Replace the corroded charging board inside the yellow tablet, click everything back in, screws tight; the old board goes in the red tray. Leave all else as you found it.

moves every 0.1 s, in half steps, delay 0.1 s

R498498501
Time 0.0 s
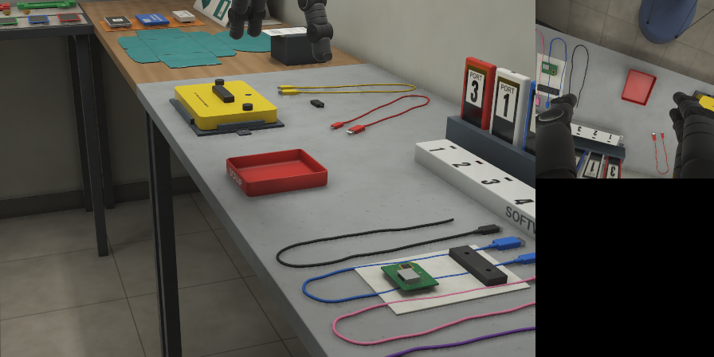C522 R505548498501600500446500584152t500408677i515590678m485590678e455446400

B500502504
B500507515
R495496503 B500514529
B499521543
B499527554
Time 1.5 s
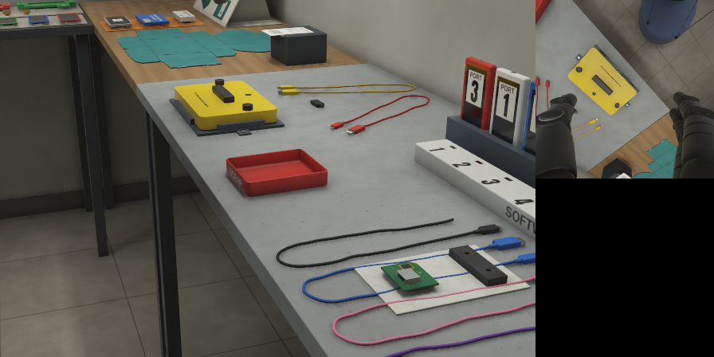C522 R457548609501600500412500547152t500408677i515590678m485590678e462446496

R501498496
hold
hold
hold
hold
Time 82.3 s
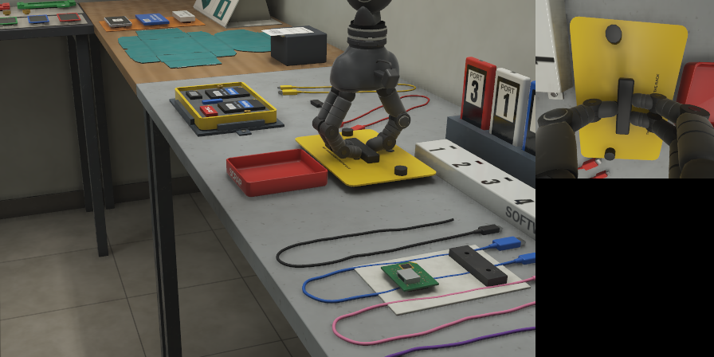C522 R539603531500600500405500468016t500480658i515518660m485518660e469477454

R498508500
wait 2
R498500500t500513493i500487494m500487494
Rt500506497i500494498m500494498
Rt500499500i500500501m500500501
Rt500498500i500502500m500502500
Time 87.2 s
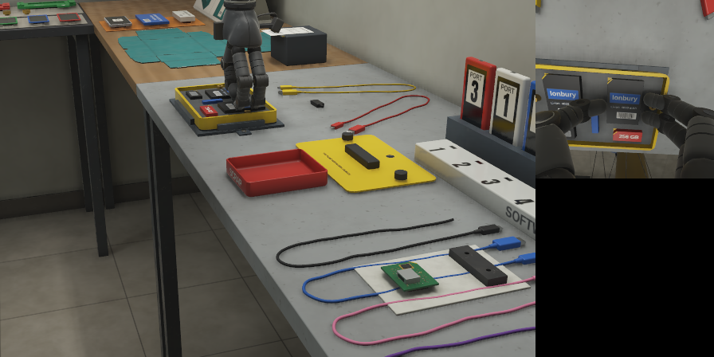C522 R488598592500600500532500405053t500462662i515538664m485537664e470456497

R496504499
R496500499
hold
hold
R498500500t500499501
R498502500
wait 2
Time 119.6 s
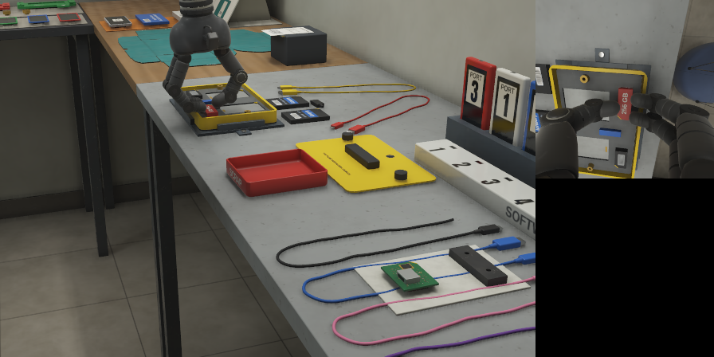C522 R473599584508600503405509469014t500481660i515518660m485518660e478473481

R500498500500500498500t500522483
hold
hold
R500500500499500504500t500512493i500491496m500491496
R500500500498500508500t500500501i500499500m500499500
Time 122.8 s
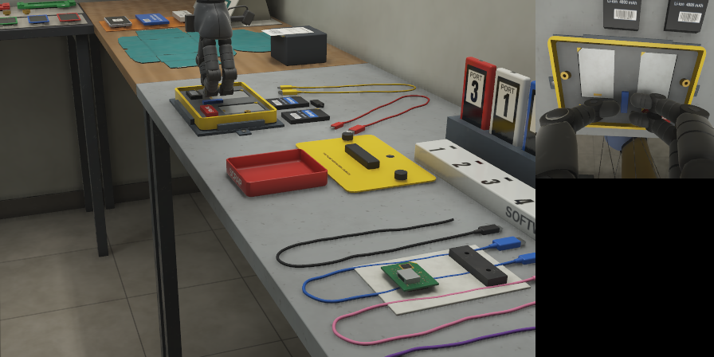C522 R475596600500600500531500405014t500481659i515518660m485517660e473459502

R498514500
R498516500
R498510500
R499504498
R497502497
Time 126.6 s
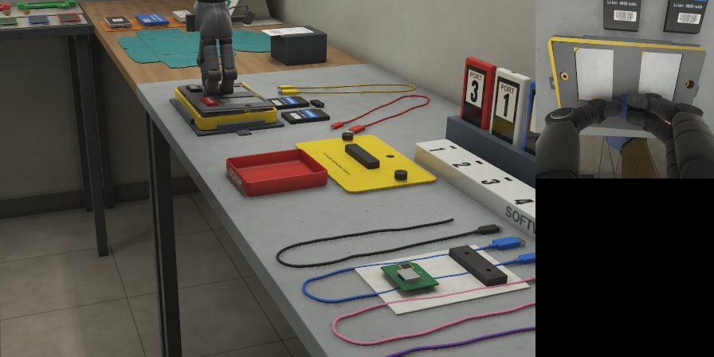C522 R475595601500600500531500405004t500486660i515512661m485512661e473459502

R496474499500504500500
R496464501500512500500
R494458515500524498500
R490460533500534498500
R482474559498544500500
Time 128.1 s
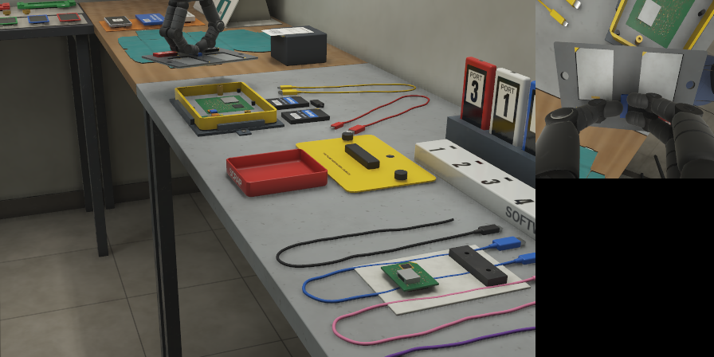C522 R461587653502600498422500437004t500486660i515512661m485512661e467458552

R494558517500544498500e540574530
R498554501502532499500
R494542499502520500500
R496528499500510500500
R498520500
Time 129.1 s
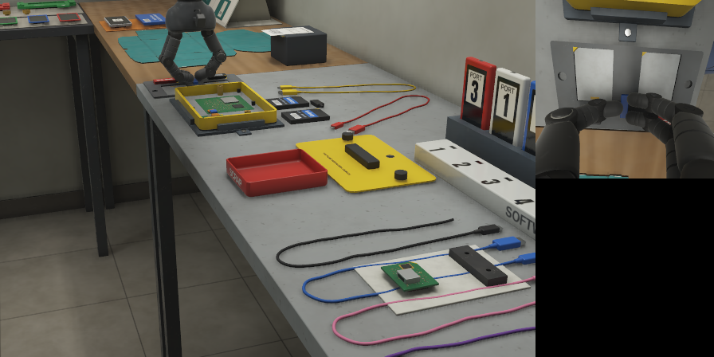C522 R459604659501600497405500469004t500486660i515512661m485512661e475475561

Rt500504498i500497499m500497499
Rt500499500i500501500m500501500
Rt500498500i500502500m500502500
Rt500496500i500504500m500504500
Rt500495500i500505500m500505500
hold
Rt500498499i500502499
Rt500500499
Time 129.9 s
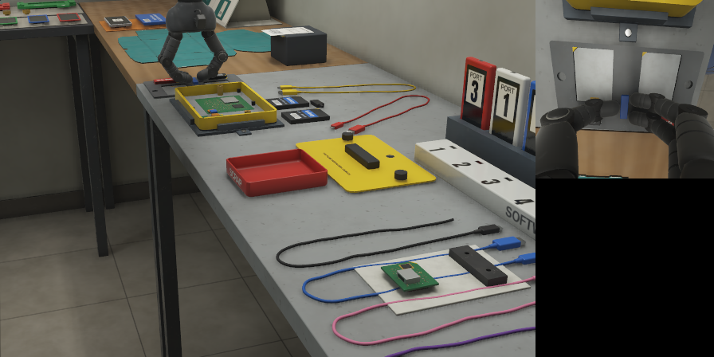C522 R460604659501600497405500469014t500481660i515517661m485517661e475475561

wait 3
R496494499
R496480499
R499464498500498500500m500500499
R500444492502490500500
R501436478501478502500
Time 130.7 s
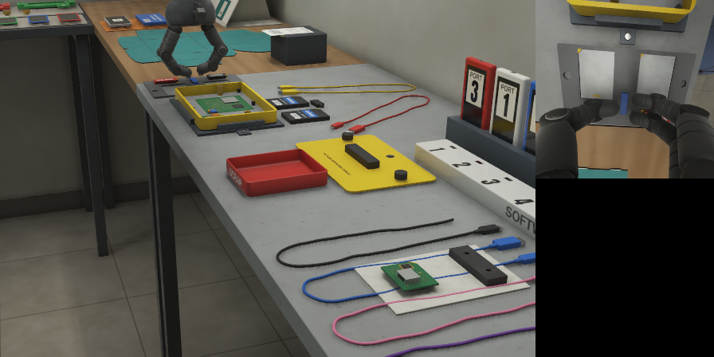C522 R460601659501600497405500468015t500481659i515518660m485518660e474473560

R510448443499460504500e509480436
R518470408499444504500e522492411
R522488384499436506500e528498394
R524494374497432505500e525502389
R524496374497430505500
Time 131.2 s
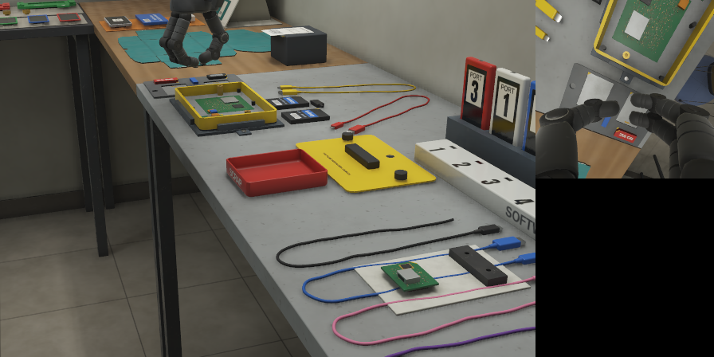C522 R464591638499600498428497430015t500481659i515518660m485518660e477468540

R524498376495430505500
R522496382495434505500
R520496392495440503500
R517498403496446501500e493490428
R515498411494452501500e483480442
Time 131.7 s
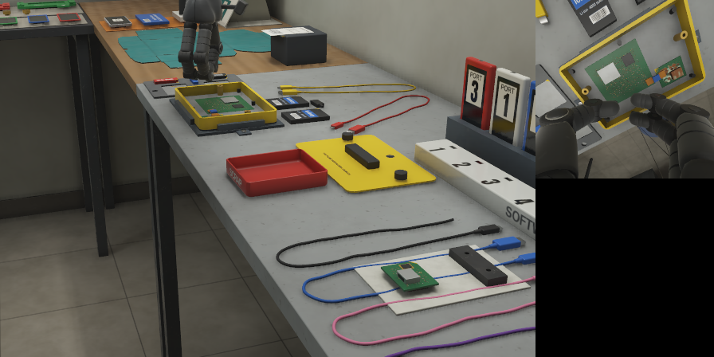C522 R470591610497600495475494403015t500481659i515518660m485518660e481470511

R512500425494458501500e488488454
R511508439494464501500
R507520463496472501500
R502530484496478499500
R499528496498488500500
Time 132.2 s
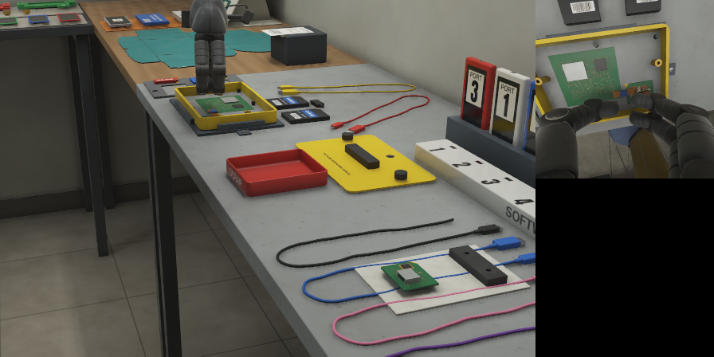C522 R473594592499600490513490401015t500481659i515518660m485518660e479468498

R496518499
R497508497
hold
hold
hold
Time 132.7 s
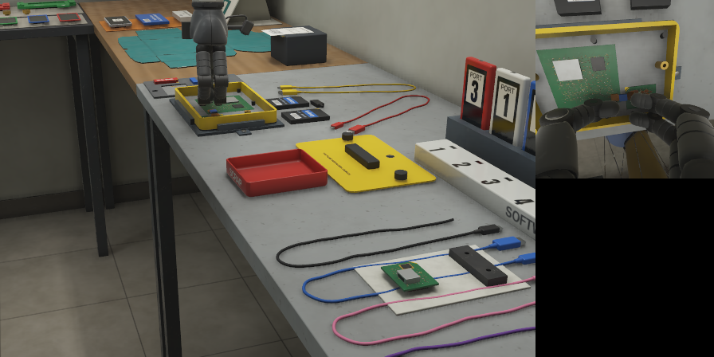C522 R473598591500599490516490402015t500481659i515518660m485518660e480469500

hold
R498508501
R498516501
R498518500
R498512500
R498508500
R498504500
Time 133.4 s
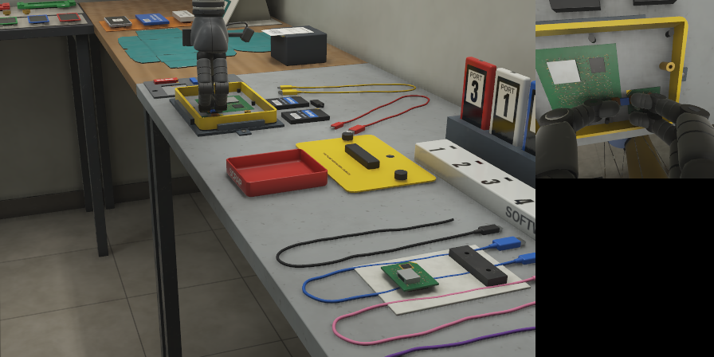C522 R474602592500599489516490402015t500481659i515518660m485518660e481471502

hold
hold
Rt500504501i500495500m500495500
hold
Ri500495500
Rt500503501i500499500m500495500
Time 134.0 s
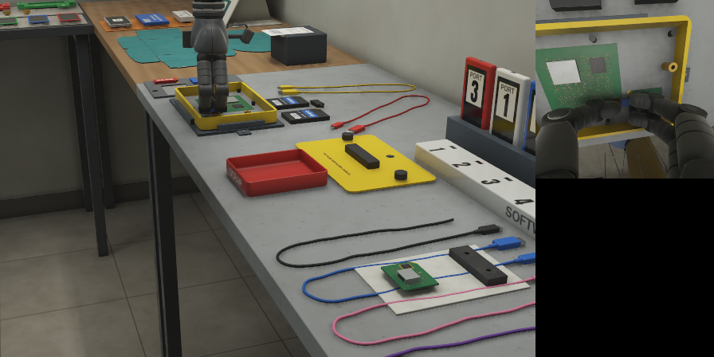C522 R474603592500599490516490402008t500484658i515515660m485515660e481471502

Rt500498500m500495500
Rt500498500i500500499m500495500
Rt500499500i500498499m500501500
Rt500508497i500492496m500496497
Rt500515492i500486493m500490493
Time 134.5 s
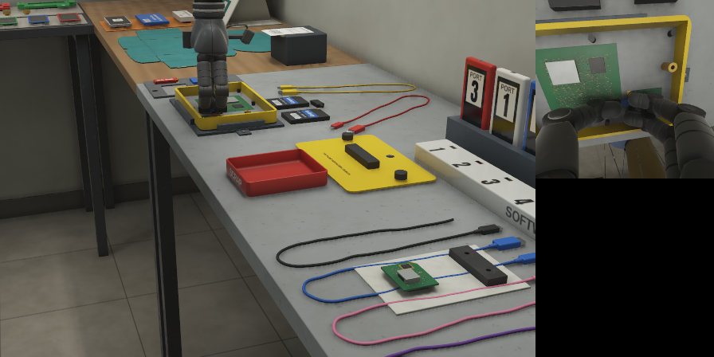C522 R474603592500599490516490402005t500485657i515514660m485509660e481471502

Rt500521487i500481489m500485490
Rm500489493
Rt500521486i500478487m500493497
Ri500477487m500493497
hold
Rt500521485i500476486m500493496
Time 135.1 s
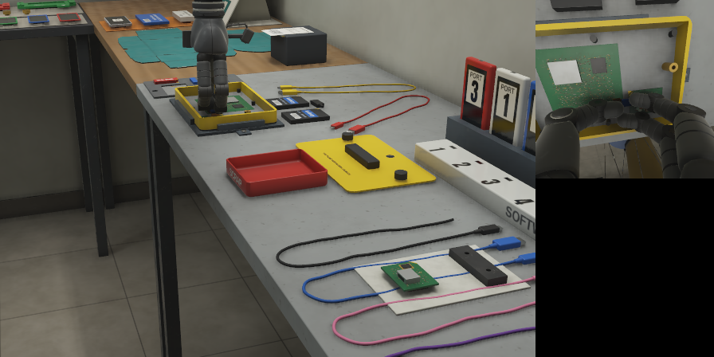C522 R474603592500599490516490402000t500487658i515516661m485499654e481471502

hold
R497498495
R497494495
R497492495
R497490497
Rt500522484i500475485m500492495
R499492498
R499496498
Ri500473483
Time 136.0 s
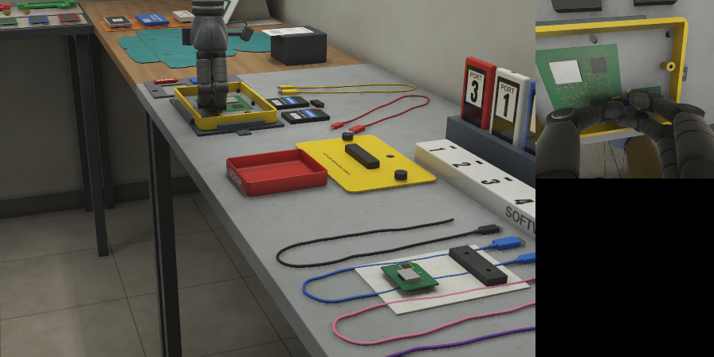C522 R473601592500599490516490402000t500488659i515516663m485499655e481470501

hold
Rt500522485m500494503
hold
Rm500495504
Rm500498504
Rt500521483m500499505
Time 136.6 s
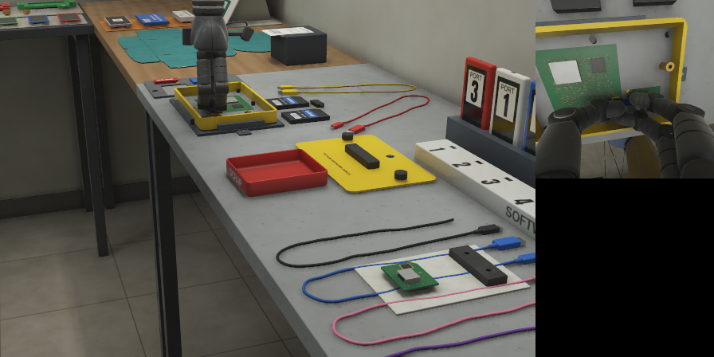C522 R474601592500599490516490402000t500489660i515516664m485497660e481470501

Rm500500505
hold
hold
hold
hold
R496494499500500498500t500506496i500490494m500501493
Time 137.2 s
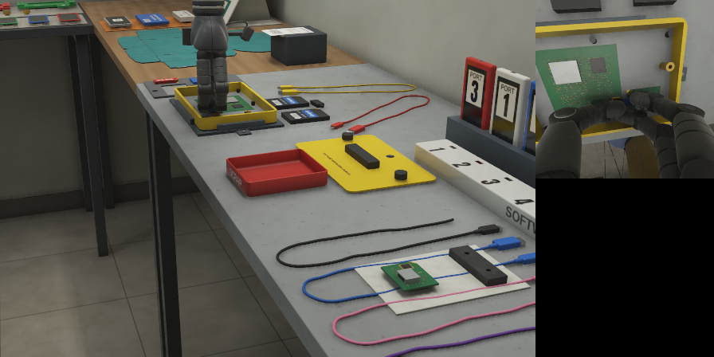C522 R474601592500599490516490402000t500489660i515517664m485498665e481470501

R496490499501500496500t500510493i500487492m500497490
R498488500t500514491i500484490m500494490
Ri500483490
R498496500
hold
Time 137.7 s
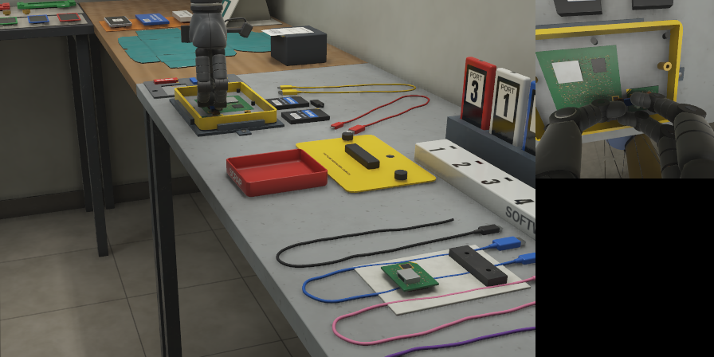C522 R474600592501599490516490402000t500490659i515518664m485499660e480469501

hold
R496494499
R498494500
R499494506
R501496513502500499500
R501496521
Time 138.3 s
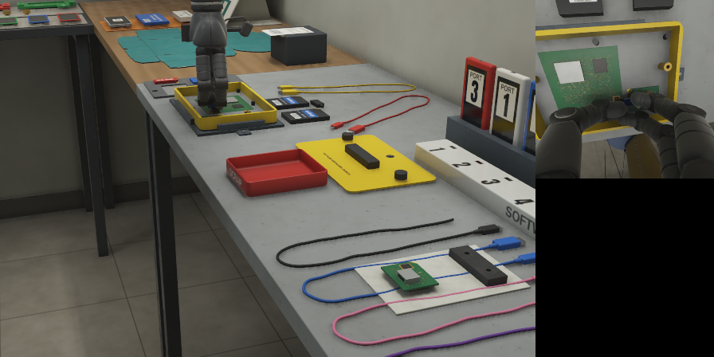C522 R474600593501599490516490402000t500490659i515518664m485499660e480469501

R502496525504500501500
R505496532506500501500
R505500532506500501500
R504504528506500499500
R502508519506500499500
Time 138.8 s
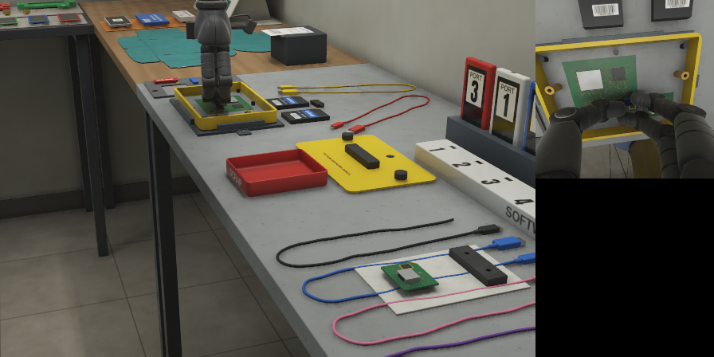C522 R475600600501600494516494402000t500490659i515518664m485499660e480469505

R500510508
R498510501
R496506499502500500500
hold
hold
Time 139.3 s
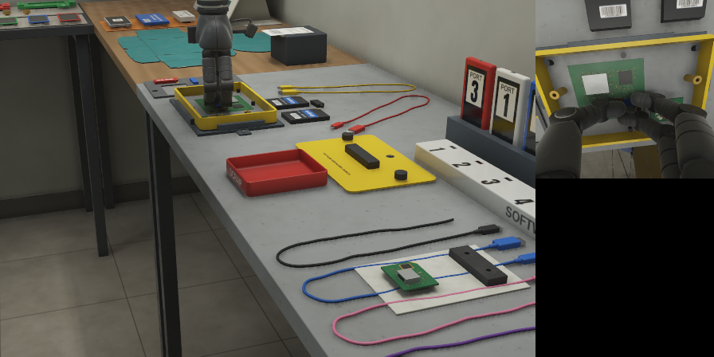C522 R476602602501600496516496401000t500490660i515518663m485499660e481471506

Rt500510494i500486493m500495496
Rt500503498i500495498m500498499
Rt500499500i500501500m500501500
Rt500497500i500502500m500502499
Rt500496500i500504500m500503499
Rt500495501i500505501m500504500
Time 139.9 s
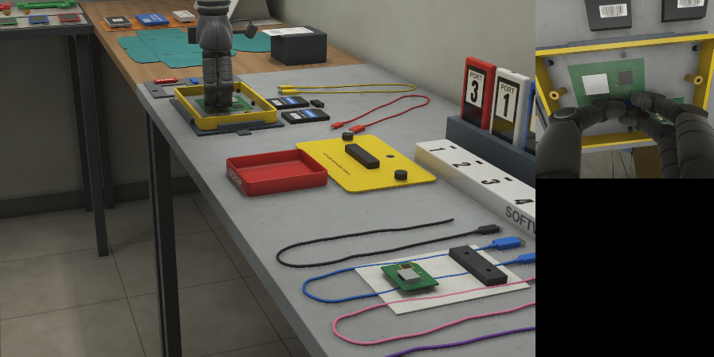C522 R476602602501600496516496401000t500489659i515518662m485501660e481471506

Rt500492500i500508499m500514500
Rt500494500m500514501
Ri500505498m500511500
Rt500499499i500498499
Ri500494500
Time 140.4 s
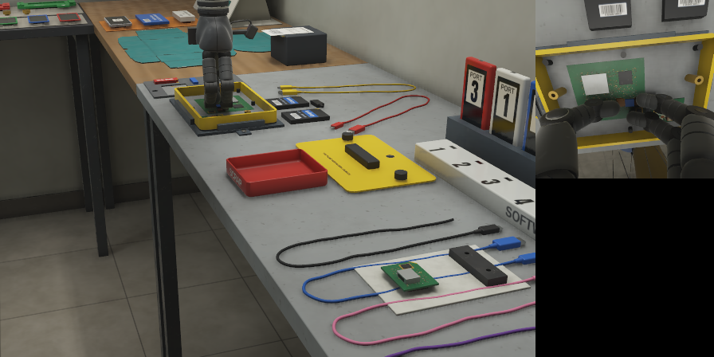C522 R476603602500600497516496401016t500481659i515526661m485514660e482471505

Ri500492500m500501500
R498494500
R498484500
R498470500502500500500e500504482
R496456499504500501500i500499500e499502471
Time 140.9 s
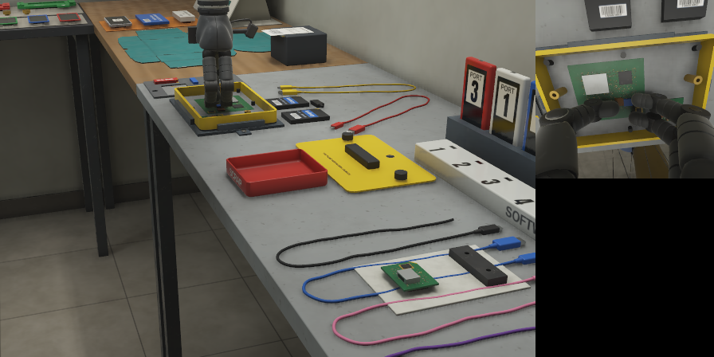C522 R476602602500600497516497401015t500481658i515519660m485517660e481471505

R499448498504500499500e495498468
R498450500504500499500e492492475
R498460501e494496482
R498478500e498498493
hold
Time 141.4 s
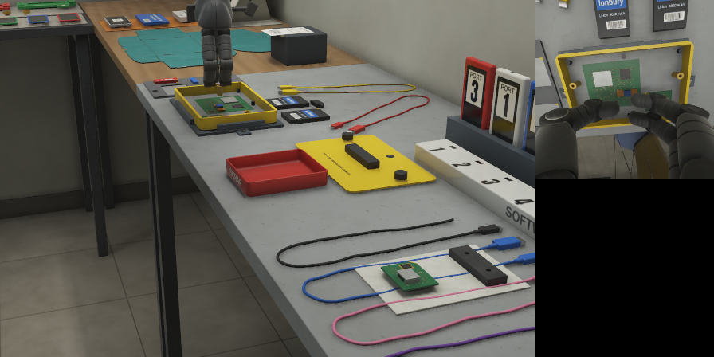C522 R476591602500600500516500401014t500481658i515518660m485517660e479469498

hold
hold
Rt500500501m500501500
Rt500492508i500508507m500509507
Rt500472518i500531518m500531518
Rt500445519i500550519m500550519
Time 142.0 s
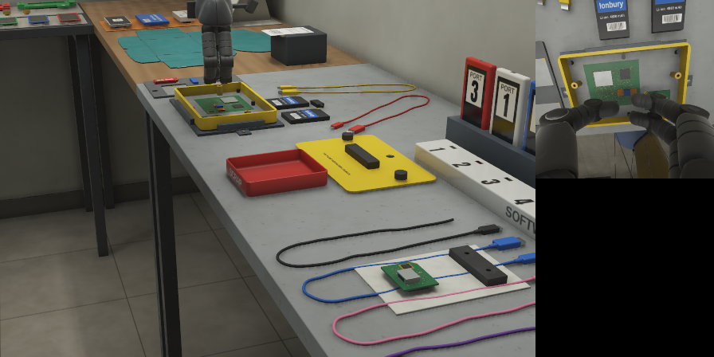C522 R476590602500600500516500401018t500479661i515519662m485519662e479469498

Rt500443510i500557510m500556510
Rt500457500m500539501
Rt500478496i500523497m500522497
Ri500511498m500511498
hold
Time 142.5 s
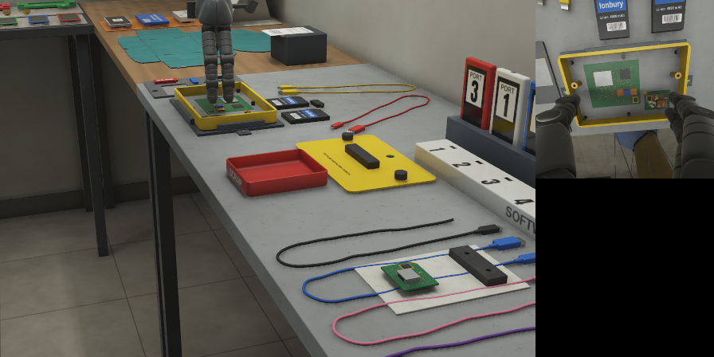C522 R476590602500600500516500401151t500411677i515585680m485584679e479469498

Ri500502499
R496496499t500508501i500494500m500494500
R497492497500506500500t500513501i500488500m500488500
R498492493500514500500t500512500i500489500m500489500
R497494485500526500500t500508499i500490499m500490499
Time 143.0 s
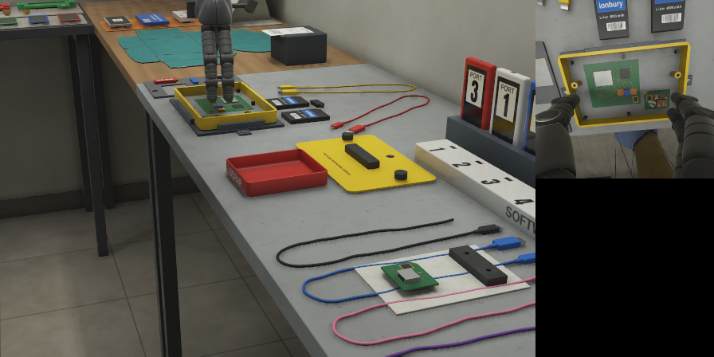C522 R476590602500600500515500401145t500416678i515583679m485583679e479469498

R497496479500534500500t500506499i500490499m500490499
R497496477500542500500t500505500i500489500m500489500
R498496475498546500500t500506500i500488500m500488500
R496498472498548500500t500507500i500488500m500488500e490492481
R496498472498548500500t500508500i500488500m500488500e489486479
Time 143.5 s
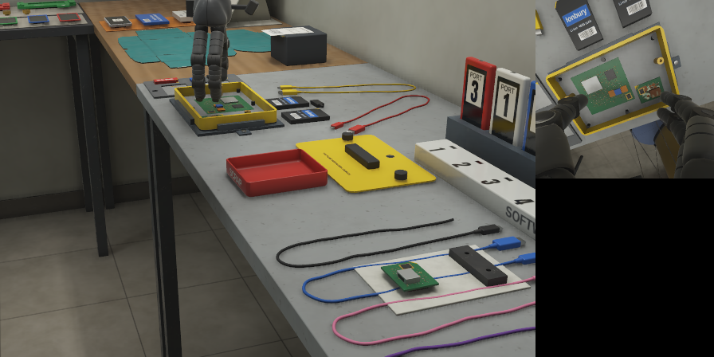C522 R476589597500600500482500402116t500428677i515566678m485566678e480472492

R496494472498548500500t500508500i500488500m500488500
R496496472500550500500t500508500i500488500m500488500
R499498471500548500500t500509500i500488500m500488500e496508472
R498498473498548500500t500509500i500488500m500488500e485484478
R496496474498548500500t500509500i500488500m500488500e488490481
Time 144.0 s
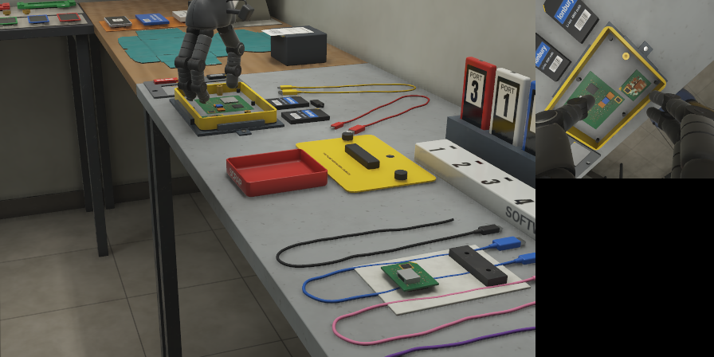C522 R476589590499600500442500419085t500440677i515548678m485547678e478471485

R494496474498548500500t500509500i500488500m500488500
R498498473500544500500t500511500i500488500m500488500
R500500475500542500500t500512500i500488500m500488500
R498504481498538500500t500512500i500488500m500488500
R495508488498532500500t500512500i500488500m500488500e497496497
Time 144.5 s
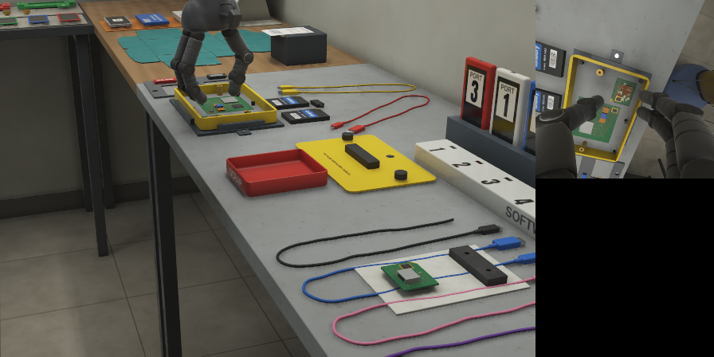C522 R476589583499600500416499446055t500454677i515531678m485531678e477472478

R495510495498526500500t500513500i500487500m500488500e491484504
R497508497500518500500t500513500i500494500m500494500e493486504
R498508500t500513500i500495500m500495500
R499508498500502500500t500513500
R498506500t500504498i500494498m500494498
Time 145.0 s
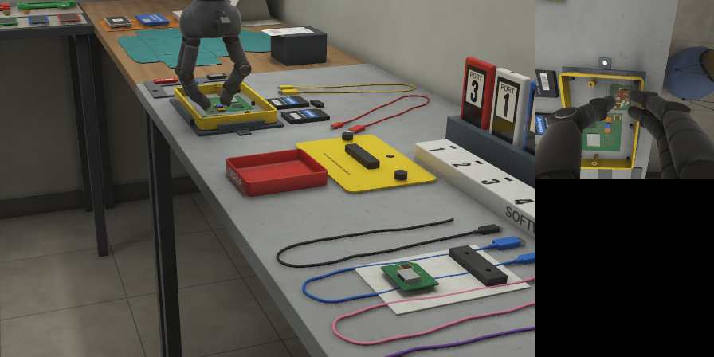C522 R475592581499600499405498468018t500475677i515516678m485516678e475470479

Rt500501500i500499500m500499500
R496498499t500505499i500497499m500497499
Rt500515495i500491497m500491497
Rt500501500i500501500m500501500
Rt500498501
